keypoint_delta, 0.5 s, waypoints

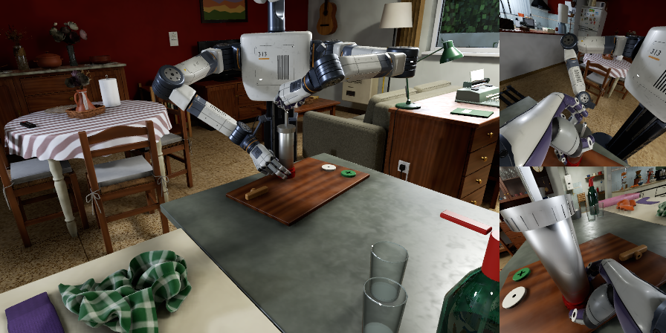R 109 484 1147, 74 67 5, 6 0 -100, 57, tips 14 11 124, 24 82 125, 6 82 125, -10 43 56, -22 41 51. L 132 233 1131, 10 68 72, 99 2 -15, 36, tips 15 -21 124, 24 -72 125, 6 -72 125, -10 -40 67, -21 -39 60. Base. Camera 519, -1 37 93, 100 4 0

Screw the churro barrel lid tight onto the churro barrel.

R500500500501500486499500515t501544487i498477495m500480495r500500500l501500501 L567560479376420560393419502t500501500m500500500r500500499l500500500
